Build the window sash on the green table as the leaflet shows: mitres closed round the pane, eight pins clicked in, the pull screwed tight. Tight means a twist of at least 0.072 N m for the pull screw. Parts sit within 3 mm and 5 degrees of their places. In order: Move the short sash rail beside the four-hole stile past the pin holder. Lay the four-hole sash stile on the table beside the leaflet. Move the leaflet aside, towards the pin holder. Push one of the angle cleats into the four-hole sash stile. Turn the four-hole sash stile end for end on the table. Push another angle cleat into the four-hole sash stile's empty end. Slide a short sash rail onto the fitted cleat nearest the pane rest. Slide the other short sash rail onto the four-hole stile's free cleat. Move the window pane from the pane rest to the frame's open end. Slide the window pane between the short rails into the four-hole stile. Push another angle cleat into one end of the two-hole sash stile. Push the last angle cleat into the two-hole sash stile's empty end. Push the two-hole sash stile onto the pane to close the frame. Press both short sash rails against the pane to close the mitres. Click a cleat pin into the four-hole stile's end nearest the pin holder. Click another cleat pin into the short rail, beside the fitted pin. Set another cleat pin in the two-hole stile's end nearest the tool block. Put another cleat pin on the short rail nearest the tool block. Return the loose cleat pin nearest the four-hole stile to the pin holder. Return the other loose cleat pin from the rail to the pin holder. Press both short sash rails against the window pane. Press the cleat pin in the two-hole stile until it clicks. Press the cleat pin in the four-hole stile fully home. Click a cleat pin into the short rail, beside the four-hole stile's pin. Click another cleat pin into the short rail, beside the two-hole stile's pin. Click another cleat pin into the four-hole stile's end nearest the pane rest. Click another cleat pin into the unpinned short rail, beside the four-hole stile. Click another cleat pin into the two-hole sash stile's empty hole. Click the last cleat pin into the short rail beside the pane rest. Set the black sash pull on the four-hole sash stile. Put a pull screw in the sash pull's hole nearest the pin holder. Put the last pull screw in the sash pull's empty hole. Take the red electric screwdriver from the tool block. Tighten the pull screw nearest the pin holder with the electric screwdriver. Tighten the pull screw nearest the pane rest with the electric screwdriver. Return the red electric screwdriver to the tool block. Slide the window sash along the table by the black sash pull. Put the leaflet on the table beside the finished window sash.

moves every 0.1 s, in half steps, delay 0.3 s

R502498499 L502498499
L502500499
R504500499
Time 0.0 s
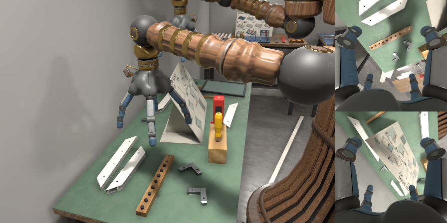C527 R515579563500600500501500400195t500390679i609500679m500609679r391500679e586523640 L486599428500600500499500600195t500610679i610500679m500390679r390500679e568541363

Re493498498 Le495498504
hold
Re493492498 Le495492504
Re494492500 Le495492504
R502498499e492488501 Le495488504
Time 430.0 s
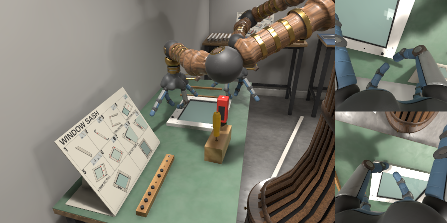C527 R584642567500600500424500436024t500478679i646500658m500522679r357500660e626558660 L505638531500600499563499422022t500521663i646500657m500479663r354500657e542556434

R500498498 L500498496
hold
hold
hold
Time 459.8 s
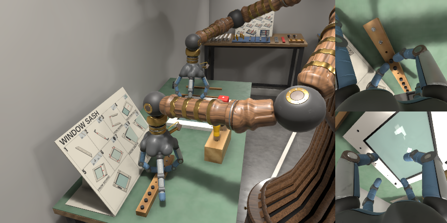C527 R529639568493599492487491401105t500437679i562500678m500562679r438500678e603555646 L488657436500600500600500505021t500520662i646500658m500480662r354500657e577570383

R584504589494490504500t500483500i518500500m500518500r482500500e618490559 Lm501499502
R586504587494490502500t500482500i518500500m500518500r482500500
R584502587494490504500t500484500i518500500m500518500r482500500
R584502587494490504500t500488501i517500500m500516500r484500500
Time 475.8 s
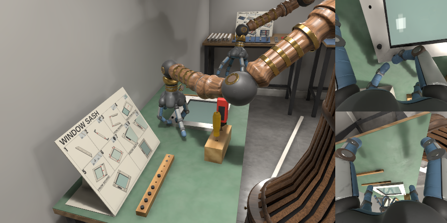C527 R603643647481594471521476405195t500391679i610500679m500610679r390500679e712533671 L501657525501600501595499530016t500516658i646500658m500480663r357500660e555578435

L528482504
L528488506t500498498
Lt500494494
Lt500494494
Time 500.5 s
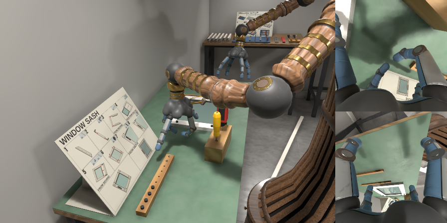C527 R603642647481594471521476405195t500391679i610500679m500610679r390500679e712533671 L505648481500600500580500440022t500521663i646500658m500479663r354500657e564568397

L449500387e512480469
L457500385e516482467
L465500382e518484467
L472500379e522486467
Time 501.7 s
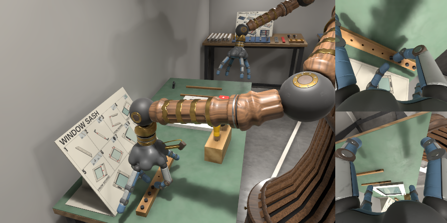C527 R603642647481594472521476405195t500391679i610500679m500610679r390500679e712533671 L481654414500600501580500440022t500521663i646500658m500479663r354500657e575559376

hold
Lm500499501
hold
Lt500499501m500501501
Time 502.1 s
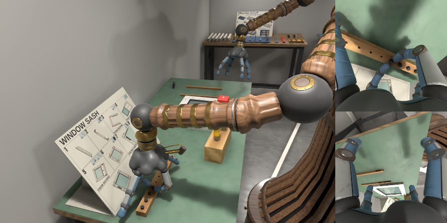C527 R603642647481594471522476405195t500391679i610500679m500610679r390500679e712533671 L481657414500600500580500440021t500520662i646500658m500480662r354500657e575561378

Lt500496501m500504501
hold
Lt500496501m500504501
Lt500496501m501504501
Lt500496501m501504501
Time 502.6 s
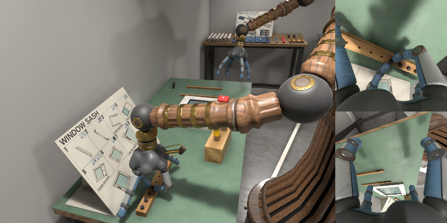C527 R603642647481594471521476405195t500391679i610500679m500610679r390500679e712533671 L481657415500600500580500440016t500517662i646500658m499482662r354500657e575561378

Lt500502501m500504501
L502506498t500500499i499500501m500501499r501500501
Lt500498498i494500505m500503497r505500504
L504500498i492500506r508500507
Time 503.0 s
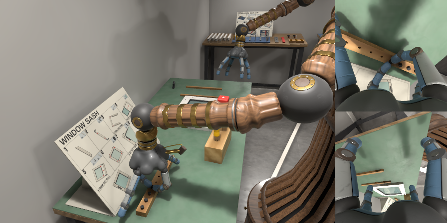C527 R603642647481594471521476405195t500391679i610500679m500610679r390500679e712533671 L481657415500600500580500440008t500513662i646500658m500486662r354500657e575561378

L502492498i492500506r508500506
L502480498i492500506r508500506
L502470500i492500505r508500506
L504456508i492500505r508500505
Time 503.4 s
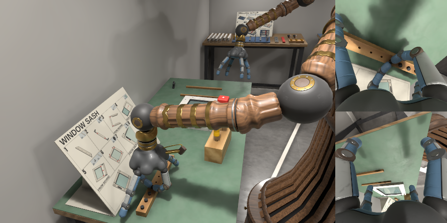C527 R603642647481594471521476405195t500391679i610500679m500610679r390500679e712533671 L481657415500600500580500440008t500513662i639500662m500486661r359500662e575561378

L507448522i492500505r508500505e494478492
L513456551e488482501
L519470581i495500503r506500503e483496515
L522480597i495500503r505500503e477504523
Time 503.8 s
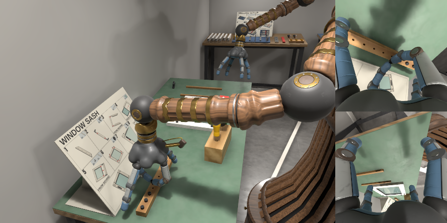C527 R603642647481594472521476405195t500391679i610500679m500610679r390500679e712533671 L481650416500600500580500440008t500513662i630500669m500486661r370500670e576559376

L522482597i495500503r505500503e476504526
L522480595e474504530
L522480597e472504534
L522482597e468506538
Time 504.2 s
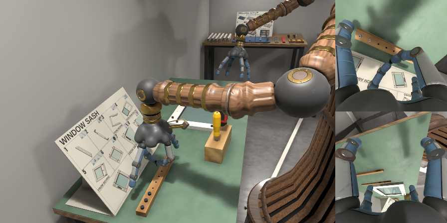C527 R603642647481594472521476405195t500391679i610500679m500610679r390500679e712533671 L485643434500600500580500440008t500513662i624500673m500486661r376500673e573557377

L524484595e468506540
L524486597e467506544
L522488597e467506548
L522492597e467508552
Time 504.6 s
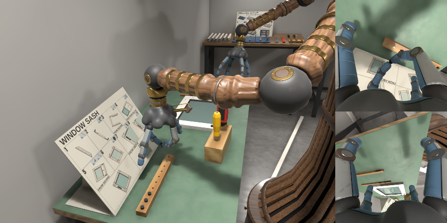C527 R603642647481594471521476405195t500391679i610500679m500610679r390500679e712533671 L490639455500600499580500440008t500513662i621500674m500486661r379500675e567558384

L522492597e467508556
L524496597e466508560
L524498597e468508562
L522498597e470508566
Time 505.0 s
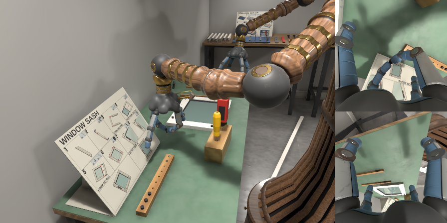C527 R603642647481594472521476405195t500391679i610500679m500610679r390500679e712533671 L495637477500600500580500440008t500513662i621500674m500486661r379500675e560559394

L522498595e470506568
L522498595e472506572
L524498597e475504574
L524500597e477504578
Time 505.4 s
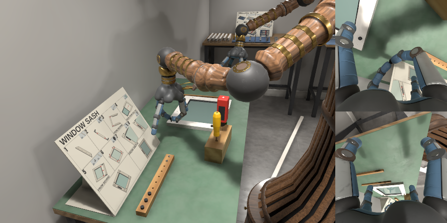C527 R603642647481594471521476405195t500391679i610500679m500610679r390500679e712533671 L499637500500600499580500440008t500513662i621500674m500486661r379500675e553561408

L524500595e481504579
L524500595e483502581
L522504595e485500585
L522506597e489500587
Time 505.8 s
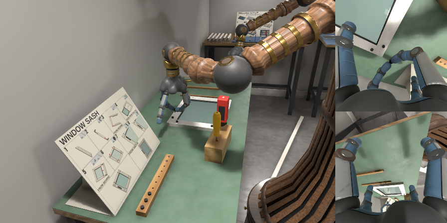C527 R603643647481594471521476405195t500391679i610500679m500610679r390500679e712533671 L504637522500600499580499440008t500513662i621500674m500486661r379500675e547562424

L524506597e492498589
L524508595e496498590
L524510595e502498592
L524512595e506496594
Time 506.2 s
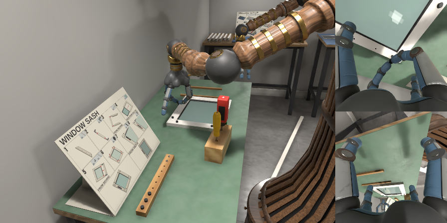C527 R603642647481594472521476405195t500391679i610500679m500610679r390500679e712533671 L509638544501600499580499440008t500513662i621500674m500486661r379500675e544562443

L524514595e510496596
L522512595e514494597
L522512595e520492599
L522514593e526490601
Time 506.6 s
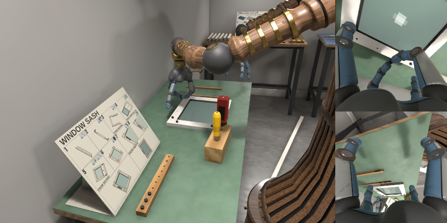C527 R603643647481594472521476405195t500391679i610500679m500610679r390500679e712533671 L514641565501600499580499440008t500513662i621500674m500486661r379500675e544561464

L520514587e532490596
L514522559e529496574
L508530530
L503520510
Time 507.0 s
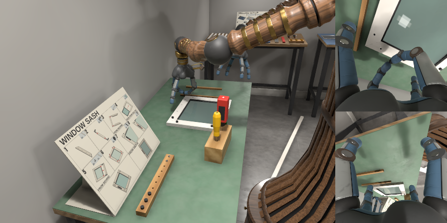C527 R603642647481594471521476405195t500391679i610500679m500610679r390500679e712533671 L519645587501600499580498440008t500513662i621500674m500486661r379500675e548559486

L500504500
L500498496
L502498496502500502500
L502498498
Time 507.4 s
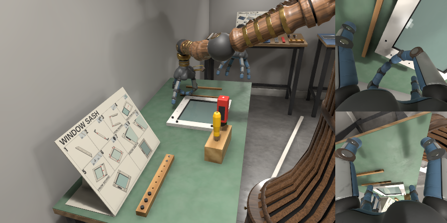C527 R603642647481594471521476405195t500391679i610500679m500610679r390500679e712533671 L520650594501600499580499440008t500513662i621500674m500486661r379500675e553559497

hold
hold
L504508498
L506520498
L506520500500500498500
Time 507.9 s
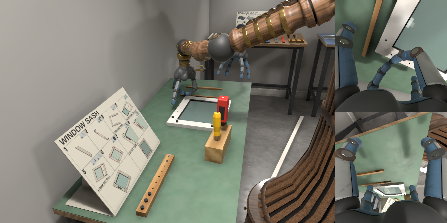C527 R603642647481594471521476405195t500391679i610500679m500610679r390500679e712533671 L520650594500600500580500440008t500513662i621500674m500486661r379500675e552560496

L504512500
Lt500497498m499502499
L502500496500500502500
hold
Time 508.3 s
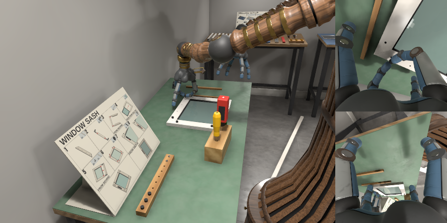C527 R603642647481594471521476405195t500391679i610500679m500610679r390500679e712533671 L521653594501600500580500440008t500513662i621500674m500486661r379500675e554561497

hold
hold
L500498496
L500500496
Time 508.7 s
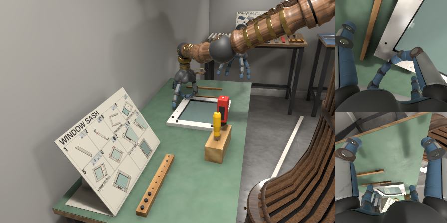C527 R603642647481594471521476405195t500391679i610500679m500610679r390500679e712533671 L521654594500600500580500440008t500513661i621500674m499486662r379500675e554561497

L500500496t500498499m500504498
hold
hold
hold
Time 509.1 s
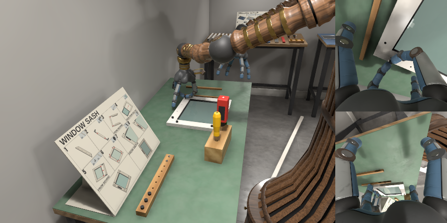C527 R603642647481594471521476405195t500391679i610500679m500610679r390500679e712533671 L520655594500600500580500440008t500513661i621500674m499486662r379500675e554561497

L502500498
hold
L502502498
hold
L502502496
hold
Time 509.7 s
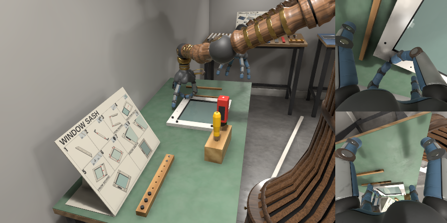C527 R603642647481594471521476405195t500391679i610500679m500610679r390500679e712533671 L520655594500600500580500440007t500513662i621500674m499486662r379500675e554561497

L504502496
hold
hold
hold
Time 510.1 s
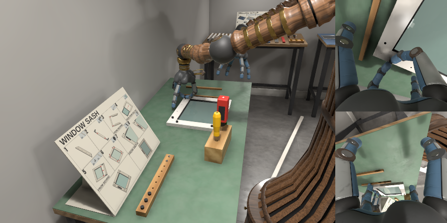C527 R603642647481594471521476405195t500391679i610500679m500610679r390500679e712533671 L520655594500600500580500440007t500513662i621500674m499486662r379500675e555562497

hold
hold
L502504496t500496498i501500500m500507496r500500499
L502506496t500494496i499500501m501510493r501500500
L504508498i497500502r503500501
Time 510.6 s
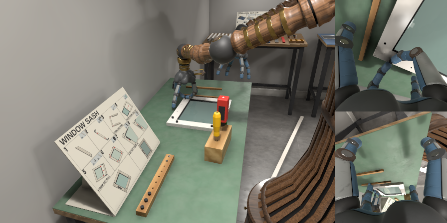C527 R603642647481594471521476405195t500391679i610500679m500610679r390500679e712533671 L520656594500600500580500440007t500513662i621500674m499486662r379500675e555562497

L504508498t500494496i496500502r503500502
Li497500501m500510494r504500502
Li497500501
hold
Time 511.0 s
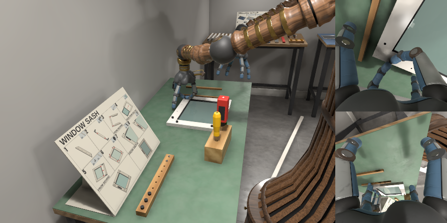C527 R603642647481594471521476405195t500391679i610500679m500610679r390500679e712533671 L520657594500600500580500440006t500512661i620500675m500487661r380500675e555562498

hold
Lt500497498m500505497
Lt500501500i501500500m500501500
Lm500499500
Lt500502500m500499500
Lt500502500m500498500
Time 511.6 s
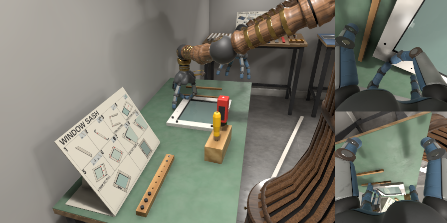C527 R603642647481594471521476405195t500391679i610500679m500610679r390500679e712533671 L520657594500600500580500440006t500512661i617500677m500486661r384500677e555562498

Lt500503500i499500500m500497500
Lt500503500m500496500
L502498498500500500500
L502492498t500502501i510500495m500499501r490500495
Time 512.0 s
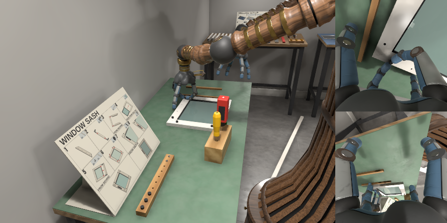C527 R603643647481594471521476405195t500391679i610500679m500610679r390500679e712533671 L520657594500600500580500440011t500515661i618500676m500484661r384500677e555562498

L502480498t500502501i519500489m500499501r483500491
L500472498i520500488m500499502r483500490
L500472498t500502501i516500489r484500489
L500480498i512500491r487500490
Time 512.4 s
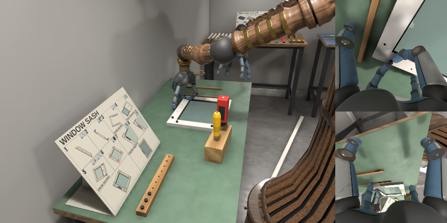C527 R603642647481594471521476405195t500391679i610500679m500610679r390500679e712533671 L520656594500600500580500440017t500517661i622500674m500481661r379500674e555562498

Lr490500492
L502498496i504500496r494500495
Li502500498
hold
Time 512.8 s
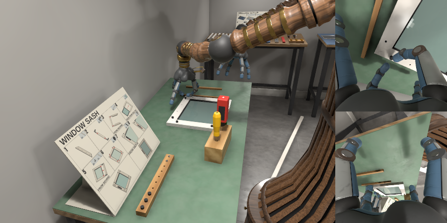C527 R603642647481594471521476405195t500391679i610500679m500610679r390500679e712533671 L520652594500600500580500440019t500519662i643500660m500480663r359500662e554561497

L496498502r499500499
L485500509i504500496
L481504513i504500496
L489512509
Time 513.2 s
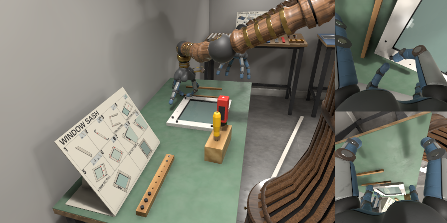C527 R603642647481594471521476405195t500391679i610500679m500610679r390500679e712533671 L520652594500600500580500440020t500520662i643500660m500480663r355500658e554561497

L498514500
L502514496e507498512
L502514496
L502516496t500502503
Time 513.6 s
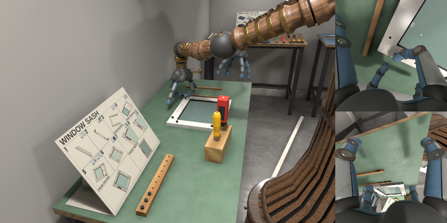C527 R603643647481594471521476405195t500391679i610500679m500610679r390500679e712533671 L516654597501600499580499440020t500519662i643500660m500480663r354500658e556559503

L504520496t500503504
L502524496t500504506
L502524496t500506507
L502520496t500506508
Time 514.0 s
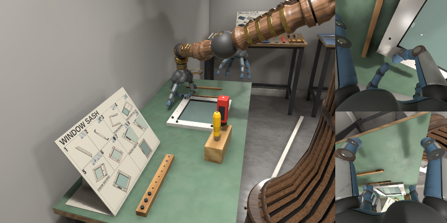C527 R603642647481594472521476405195t500391679i610500679m500610679r390500679e712533671 L517655597501600500580499440017t500517658i643500660m500480663r354500658e556559504

L500510496t500507509
L500500496t500508510
L502492496t500508510
L506484494t500508508
